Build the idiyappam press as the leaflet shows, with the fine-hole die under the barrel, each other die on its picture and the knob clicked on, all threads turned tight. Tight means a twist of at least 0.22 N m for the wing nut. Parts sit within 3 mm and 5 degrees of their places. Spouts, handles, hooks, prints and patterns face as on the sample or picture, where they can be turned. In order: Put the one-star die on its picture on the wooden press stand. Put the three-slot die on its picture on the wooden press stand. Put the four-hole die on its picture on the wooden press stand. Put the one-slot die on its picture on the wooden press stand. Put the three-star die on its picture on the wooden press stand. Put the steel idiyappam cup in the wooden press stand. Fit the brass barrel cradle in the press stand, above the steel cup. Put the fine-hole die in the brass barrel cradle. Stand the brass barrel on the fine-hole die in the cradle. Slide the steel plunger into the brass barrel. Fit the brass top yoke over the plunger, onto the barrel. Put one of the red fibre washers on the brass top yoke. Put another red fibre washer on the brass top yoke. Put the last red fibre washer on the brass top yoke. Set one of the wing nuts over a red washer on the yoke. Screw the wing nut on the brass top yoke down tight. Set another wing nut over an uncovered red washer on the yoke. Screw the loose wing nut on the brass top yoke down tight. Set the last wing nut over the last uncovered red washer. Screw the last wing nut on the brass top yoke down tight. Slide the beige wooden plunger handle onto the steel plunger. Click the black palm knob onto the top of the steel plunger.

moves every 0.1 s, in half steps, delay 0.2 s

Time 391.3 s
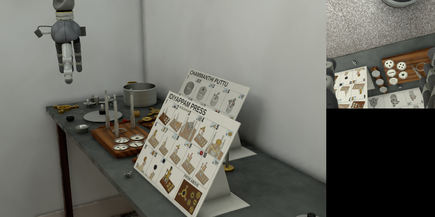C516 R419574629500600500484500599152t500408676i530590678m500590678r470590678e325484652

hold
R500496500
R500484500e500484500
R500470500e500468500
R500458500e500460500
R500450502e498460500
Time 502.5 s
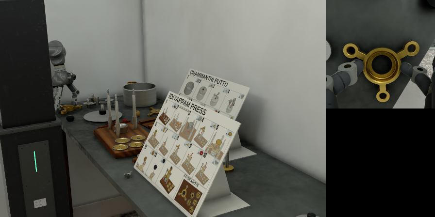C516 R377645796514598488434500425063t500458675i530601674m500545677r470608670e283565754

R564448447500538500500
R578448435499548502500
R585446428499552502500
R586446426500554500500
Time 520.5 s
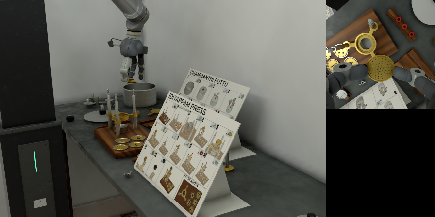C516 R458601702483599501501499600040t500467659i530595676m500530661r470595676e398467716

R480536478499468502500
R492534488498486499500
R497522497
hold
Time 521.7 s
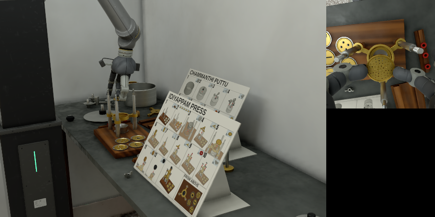C516 R453620697483598495474500597040t500467659i530595676m500530661r470595676e409474718

R498540499
R500526500
R500520500
R500518500
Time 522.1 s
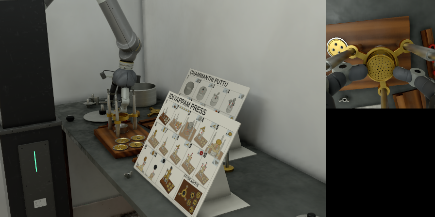C516 R453631697483598495474500597040t500467659i530595676m500530661r470595676e415480719

R500510500
hold
hold
hold
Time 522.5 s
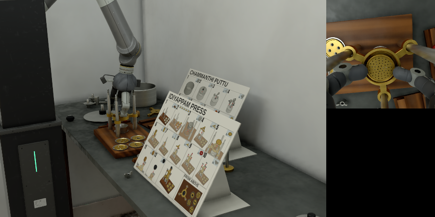C516 R453633697483598495474500597040t500467659i530595676m500530661r470595676e416481719

Rt500506498m500491497
Rt500502499m500497499
Rt500499500m500501500
Rt500497500m500502500
Rt500496500m500504500
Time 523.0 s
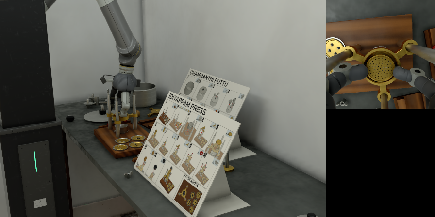C516 R453633697483598495474500597040t500467659i530595676m500530661r470595676e416481719

Rt500495501i500511494m500505501r500511494
Rt500497501i500517491r500517491
Ri500520488r500517490
Ri500516489r500516490
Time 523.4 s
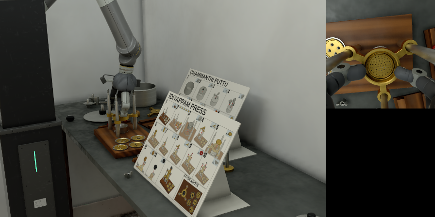C516 R453633697483598495474500597049t500463659i530603672m500535661r470604672e416481719

Ri500513490r500513490
Ri500509493r500510492
hold
Rr500505496
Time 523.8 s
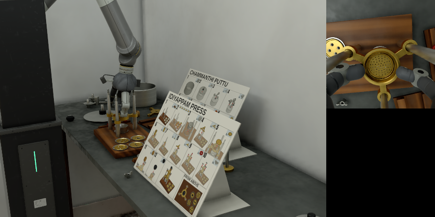C516 R453633697483598495474500597050t500462660i530620661m500536661r470620661e416481719

R500498500
R500482500
R500466500
R500464500i500501499
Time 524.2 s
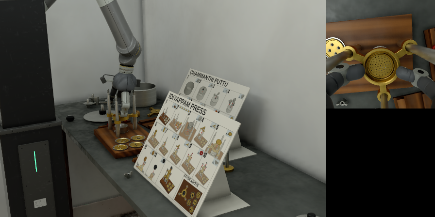C516 R453633697483598495474500597050t500462660i530624658m500536661r470623658e415480718

R498474499
R500488500
Ri500502498
R500500500
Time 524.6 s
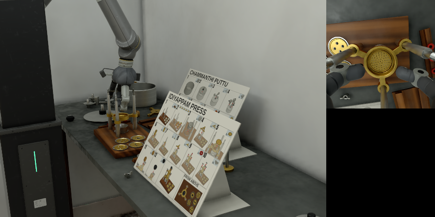C516 R453626697483599496474500597050t500462660i530623658m500536661r470624657e412477718

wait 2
Rt500498502m500502502
Rt500487512m500514511
Rt500469518m500534518
Rt500457515m500544514
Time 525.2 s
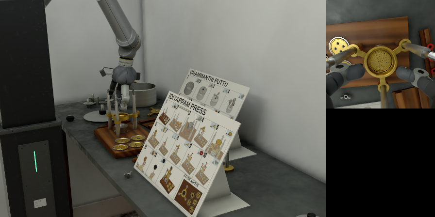C516 R453626697483598495474500597057t500459663i530623659m500540665r470624657e412477718

Rt500459506m500538505
Rm500523499
Rt500486498
hold
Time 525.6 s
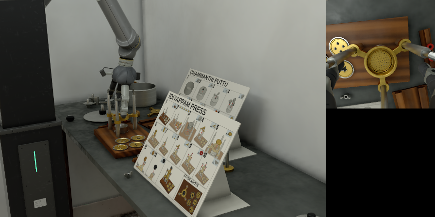C516 R453626697483598495474500597152t500411677i530623659m500589678r470624657e412477718

Rt500498499
R500486500t500508499i500502498m500491500
R500460500t500512499m500488500
R498432499t500510499m500488500
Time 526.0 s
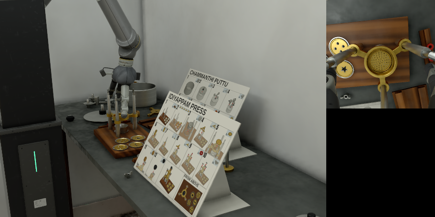C516 R454624697483598496474500597149t500413677i530623659m500585679r470624657e411476718

R498408499t500509499m500489499
R499404504500504500500t500508500m500489500
R501418514500510500500t500507500m500489500
R501438530500524500500t500506500m500488500
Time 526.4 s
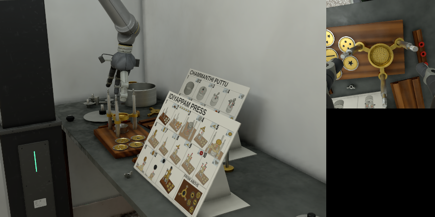C516 R453605697484599496476500597123t500424676i530622659m500571678r470624657e399466714

R500456550500540497500t500507500m500488500
R500472568500554494500t500507500m500488500
R498486582500566494500t500508499m500488500e470498532
R499498591498574493500t500509499m500489500
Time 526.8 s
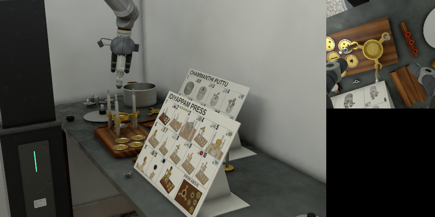C516 R453596707486599500504500600105t500430676i530622659m500558678r470624657e390462714

R499506594496574492500t500509500m500495500
R500510592496574492500t500509500m500496500
R499512591496574492500t500510500
R499514594495574493500t500510500
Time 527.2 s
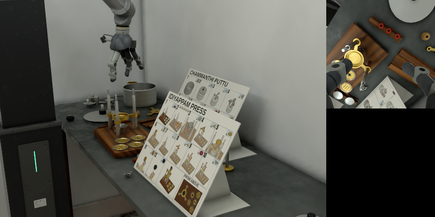C516 R454597728493600504557501582086t500439676i530622659m500549678r470624657e383463725

R499516594494574495500t500499500i500502498m500497500
R501518595494574495500t500502500i500500499m500492499r500498501
R501520595494574495500i500503498m500499500r500500499e464554592
R499520594493574496500t500506500i500502498m500495500r500499501
